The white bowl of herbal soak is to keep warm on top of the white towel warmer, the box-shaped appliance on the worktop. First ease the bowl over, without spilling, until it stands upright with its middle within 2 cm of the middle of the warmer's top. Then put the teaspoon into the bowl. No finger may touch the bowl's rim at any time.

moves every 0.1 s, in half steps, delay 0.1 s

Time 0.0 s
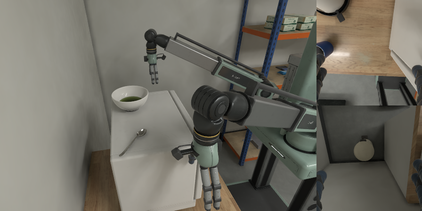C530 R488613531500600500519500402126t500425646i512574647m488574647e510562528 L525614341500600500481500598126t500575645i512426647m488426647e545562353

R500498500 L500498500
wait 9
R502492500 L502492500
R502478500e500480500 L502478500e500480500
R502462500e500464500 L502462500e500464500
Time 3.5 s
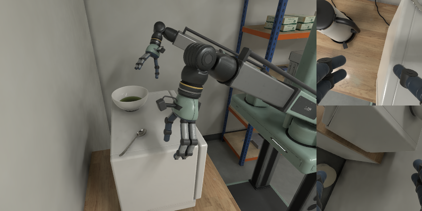C530 R482593498472578444435441451126t500425646i512574647m488574647e522555529 L506593354473594478463511592067t500544644i512460642m488460642e544547375

R479496418443532470500 L439502536490492514500t500490489i500509490m500509490
R479498418442530469500 L439508536492492513500t500489489i500508493m500508493
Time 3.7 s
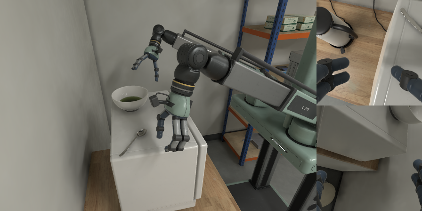C530 R481592491471570435426440468126t500425646i512574647m488574647e521558528 L500593358470592475460512591056t500539639i512466635m488466635e540548379

R479500418442526465500 L440512534492492513500i500503498m500503498
R479502416443522460500 L440516534492492513500t500495496i500506499m500506499
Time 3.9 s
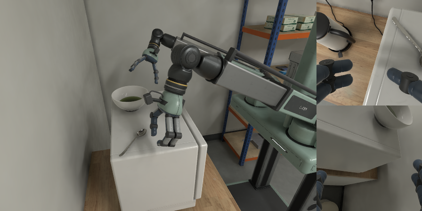C530 R479592484472561426419444485126t500425646i512574647m488574647e519563526 L495593360467590472457513590044t500532631i512471631m488471631e537549383

R479502416445516458500 L442518533490492514500t500497499
R477502417446512454500 L442518533490492514500t500496500i500511500m500511500
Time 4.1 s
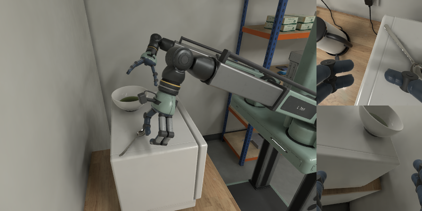C530 R477592477474552419412452498126t500425646i512574647m488574647e517567524 L490595363465588469455513588039t500529629i512473631m488473631e534551387

R477504417448508451500 L444520533492494513500t500492501i500505500m500505500
R477504417450506449500 L448516528492494513500i500505500m500505500
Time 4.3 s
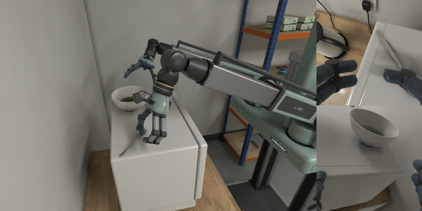C530 R475592470477542412407465508126t500425646i512574647m488574647e514572521 L485597366462586465452514587032t500527629i512478631m488478631e531554391

R480504424455504446500 L455514525494496511500t500501500i500501500m500501500
R483502432459502446500 L465512520495496509500t500501499i500503499m500503499
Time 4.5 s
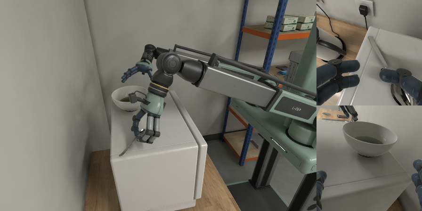C530 R473592463481532407403481513126t500425646i512574647m488574647e510578518 L480598368460584463450514586025t500522630i512480631m488480631e528556395

R488502449471500456500 L476508516497496507500t500497500i500503500m500503500
R492500465479498471500 L483504511t500495500
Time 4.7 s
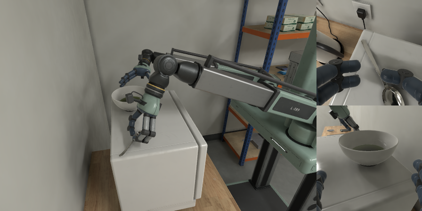C530 R472592457485524404401498515126t500425646i512574647m488574647e506582515 L477599370458582461449514585026t500524629i512481630m488481630e526558397

L493500505498498502500t500495500
R499498492 Lt500499499
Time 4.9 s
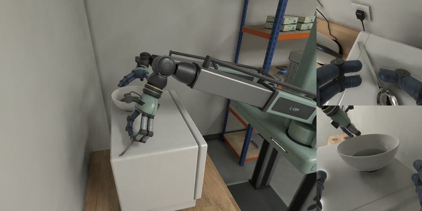C530 R471593454488520403401507514126t500425646i512574647m488574647e504585513 L476600370458581460448514584020t500520630i512483631m488483631e525559399

Lt500498500
Lt500499499i500502499m500502499
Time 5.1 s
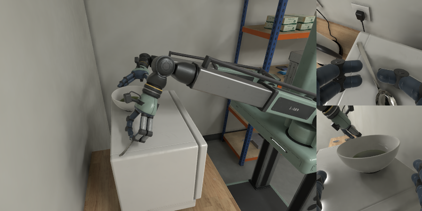C530 R471592454488519403401508514126t500425646i512574647m488574647e503586512 L476600370458581460448514584019t500519629i512483631m488483631e525559399

Lt500501500i500501500m500501500
Lt500499500
Lm500499501
Li500499500m500499500
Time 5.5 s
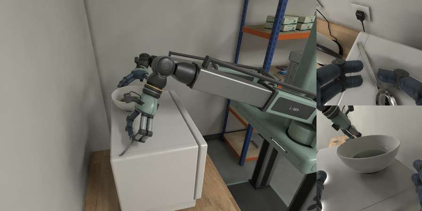C530 R471592453488519403401508514126t500425646i512574647m488574647e503586512 L476600370457581460448514584017t500518629i512484630m488484631e525559399

R502496500
L502496500
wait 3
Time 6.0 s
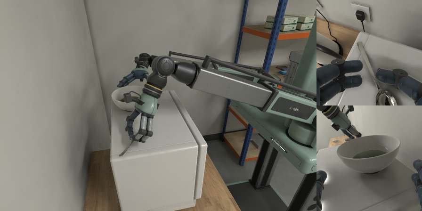C530 R471592453488519403401508514126t500425646i512574647m488574647e503586512 L476599370457581460448514584017t500517629i512483630m488483630e525559399

L501500504
L501504506
L499512508
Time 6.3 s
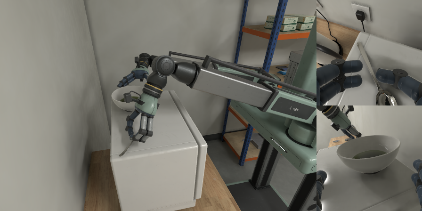C530 R471592453488519403401508514126t500425646i512574647m488574647e503586512 L476599371457581460448514584017t500517629i512483630m488483630e525559399

L499520506502500498500
L501524504
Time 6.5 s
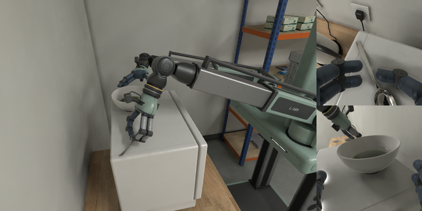C530 R471592453488519403401508514126t500425646i512574647m488574647e503586512 L476600371457581460448514584017t500517629i512483630m488483630e525560400

L502522502
L510514502
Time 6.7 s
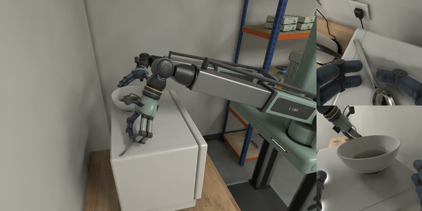C530 R471592453488519403401508514126t500425646i512574647m488574647e503586512 L475602372458582460448514584017t500517629i512483630m488483630e524561400

L521506503
L533500505
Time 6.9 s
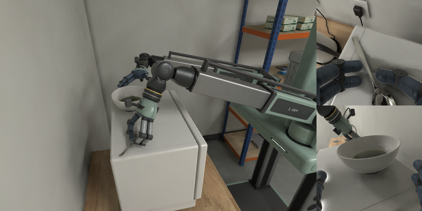C530 R471592453488519403401508514126t500425646i512574647m488574647e503586512 L476604372458582460448514584017t500517629i512483630m488483630e524563400

L542498508
L550498508
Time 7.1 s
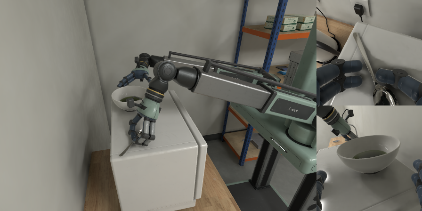C530 R471592453488519403401508514126t500425646i512574647m488574647e503586512 L478604372458582460448514584017t500517629i512483630m488483630e527563400

L552498510
L554500510
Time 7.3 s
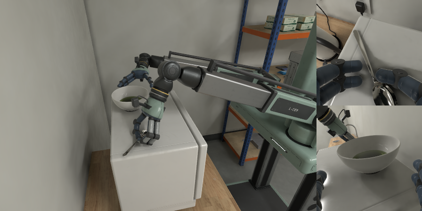C530 R471592453488519403401508514126t500425646i512574647m488574647e503586512 L482604373458582460448514584017t500517629i512483630m488483630e530563401

L554500510
L554500510
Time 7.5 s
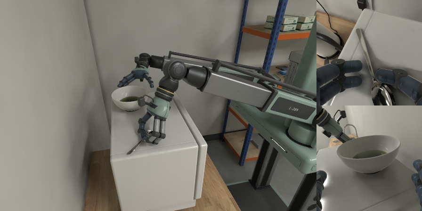C530 R471592453488519403401508514126t500425646i512574647m488574647e503586512 L486604374458582460448514584017t500517629i512483630m488483630e535564402

L554498510
L548498509m500500501
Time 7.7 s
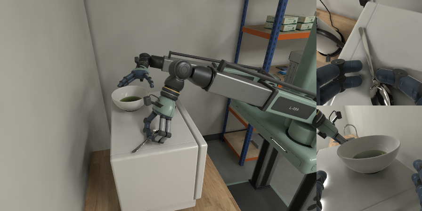C530 R471592453488519403401508514126t500425646i512574647m488574647e503586512 L491605375458582460448514584017t500517629i512483630m488484630e539564403

L539498506
L521494503
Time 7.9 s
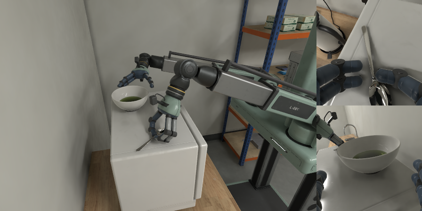C530 R471592453488519403401508514126t500425646i512574647m488574647e503586512 L495604375458582461448514584017t500517629i512483630m488483630e543564403

L504490499
L496478499506498497500
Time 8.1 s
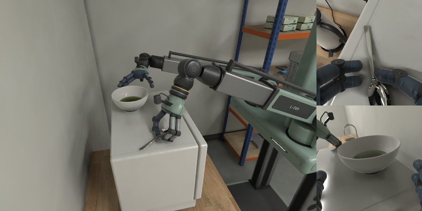C530 R471592453488519403401508514126t500425646i512574647m488574647e503586512 L497604376458582461448514584017t500517629i512483630m488484631e546564404

L493468497512496496500
L491470495521494491500
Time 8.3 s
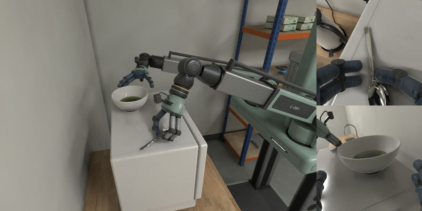C530 R471592453488519403401508514126t500425646i512574647m488574647e503586512 L497603376459582461448514584017t500517629i512483630m488483631e545563404

L489480494528490487500
L486490490536488484500
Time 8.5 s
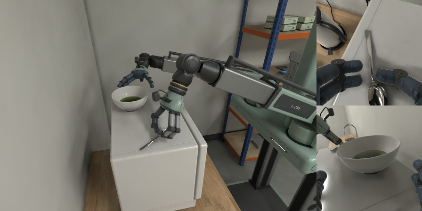C530 R471592453488519403401508514126t500425646i512574647m488574647e503586512 L497601376461585464447511584017t500517629i512483630m488483631e543559402

L486496490538486484500
L486500490536488484500
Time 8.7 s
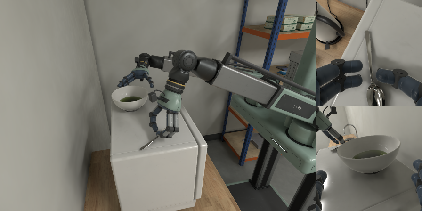C530 R471592453488519403401508514126t500425646i512574647m488574647e503586512 L495600375466589471444505583017t500517629i512483630m488483631e539556397

L489500492530490487500
L493500495521494491500
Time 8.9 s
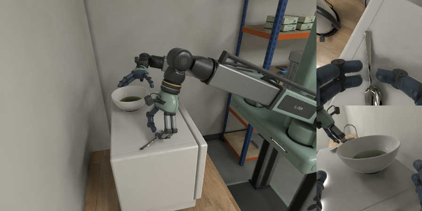C530 R471592453488519403401508514126t500425646i512574647m488574647e503586512 L494600375471594480441499581017t500517629i512483630m488483631e534553392

hold
L500498500
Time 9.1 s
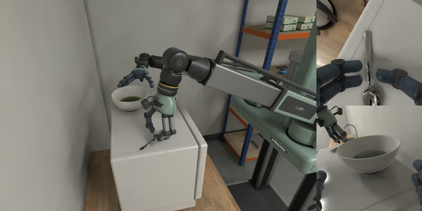C530 R471592453488519403401508514126t500425646i512574647m488574647e503586512 L493600374474596487439495579017t500517629i512483630m488483631e531552388

R502496502
hold
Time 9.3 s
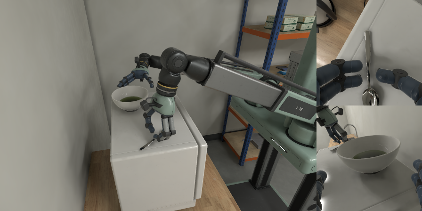C530 R471592453488519403401508514126t500425646i512574647m488574647e503586512 L493600374475596488439494579017t500517629i512483630m488483631e531552387

hold
L502500500502498500500
L502504502508496501500
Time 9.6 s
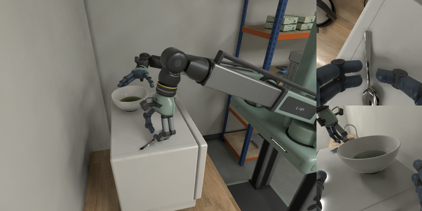C530 R471592454488519403401508514126t500425646i512574647m488574647e503585512 L493600374475596488439494579017t500517629i512483630m488483631e531552387

L503506504512494500500
L505508503514492500500
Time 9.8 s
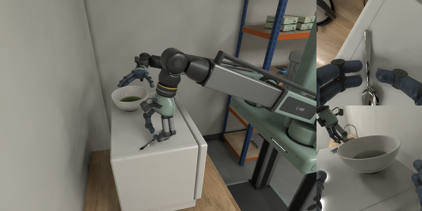C530 R471592454488519403401508514126t500425646i512574647m488574647e503585512 L493601374475596490438492578017t500517629i512483630m488483631e531552387

L505508503514492500500
L505508503514492500500
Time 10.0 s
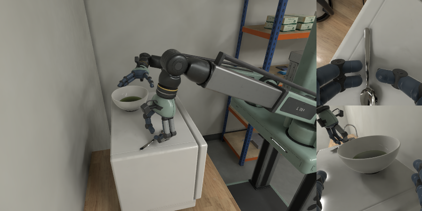C530 R471592454488519403401508514126t500425646i512574647m488574647e503585512 L494602375475597493436489576017t500517629i512483630m488483631e531553386

L505508503512492500500
L502510502508496499500
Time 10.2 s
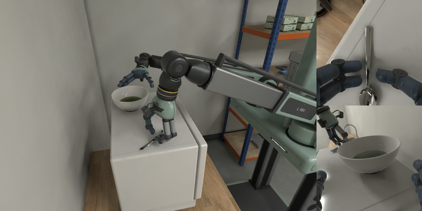C530 R471592454488519403401508514126t500425646i512574647m488574647e503585512 L494602375475597497434486574017t500517629i512483630m488483631e531553384

L502510500
L500510500502500498500
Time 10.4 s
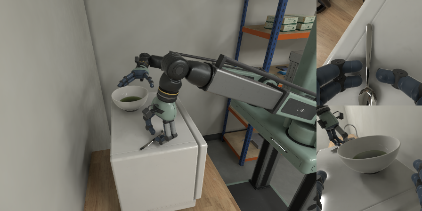C530 R471592454488519403401508514126t500425646i512574647m488574647e503585512 L494603375476597499433484573017t500517629i512483630m488483631e531554383

L500510500
L500510500
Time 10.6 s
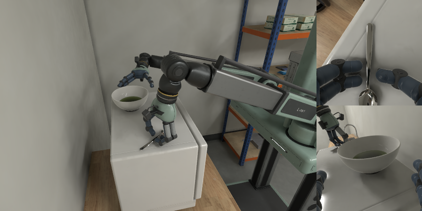C530 R471592454488519403401508514126t500425646i512574647m488574647e503585512 L494604375476597499433484573017t500517629i512483630m488483631e531555383

L502512502
L502512502
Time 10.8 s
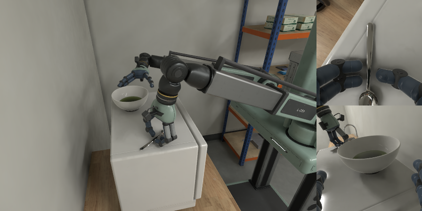C530 R471592454488519403401508514126t500425646i512574647m488574647e503585512 L494605375476597499433485573017t500517629i512483630m488484630e530555383

L500496502
Lm500498502
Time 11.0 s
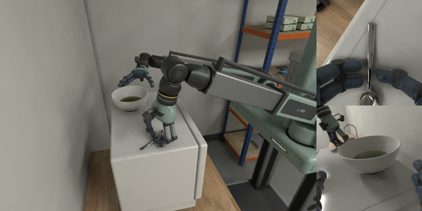C530 R472592454488519403401508514126t500425646i512574647m488574647e503585512 L494605375477597499433485573016t500517629i512483630m488485629e531556383

hold
Lm500498501
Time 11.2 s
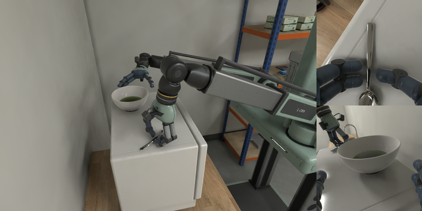C530 R471592454488519403401508514126t500425646i512574647m488574647e503585512 L494605375477597499433485573017t500517629i512483630m488484630e530555383

L502498500m500498501
hold
L502500500m500499501
L502502500
L500504500t500495500i500505500m500505500
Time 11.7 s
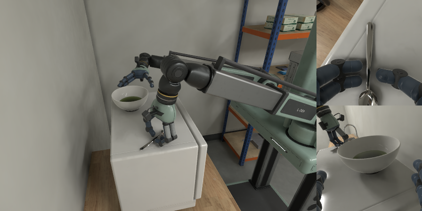C530 R471592454488519403401508514126t500425646i512574647m488574647e503585512 L494605375477597499433485573017t500517629i512483630m488483631e530555383

hold
Li500505500m500505500
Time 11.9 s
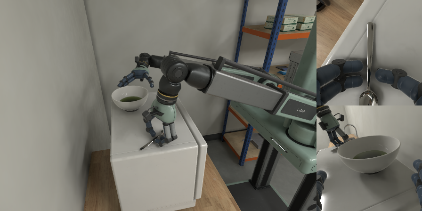C530 R471592454488519403401508514126t500425646i512574647m488574647e503585512 L494605375477597499433485573013t500515629i512485630m488485630e531555383

Lt500497500i500505500m500504501
Lt500497500i500505500m500504501
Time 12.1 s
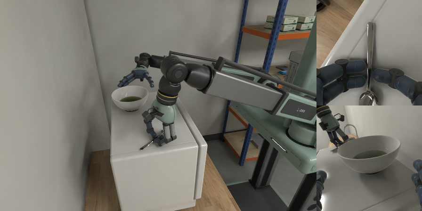C530 R471592454488519403401508514126t500425646i512574647m488574647e503585512 L494605375477597499433485573008t500513629i512488630m488489630e530556383

Lt500497500i500505500m500504501
Lt500496500i500505500m500504501
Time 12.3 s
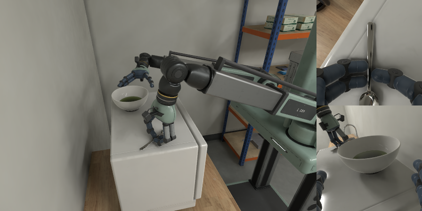C530 R471592454488519403401508514126t500425646i512574647m488574647e503585512 L494605375477597499433485573003t500511629i512491631m488491630e530556383

Lt500500499i500501499m500499500
Lt500498498i500502498m500501499
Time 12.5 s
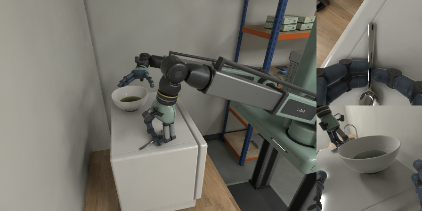C530 R472592454488519403401508514126t500425646i512574647m488574647e503585512 L494605375477597499433485573002t500511630i512492631m488492631e530556383

Lt500495496i500504497m500503498
L502498500m500504498
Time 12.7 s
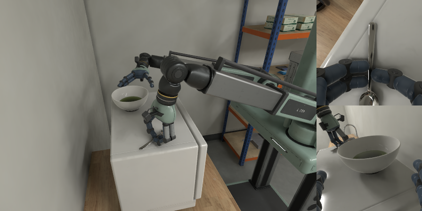C530 R471592454488519403401508514126t500425646i512574647m488574647e503585512 L494605375477597499433485573002t500511629i512492630m488492630e530556383

L502490500t500494497i500505497m500505498
L502482502499500504500
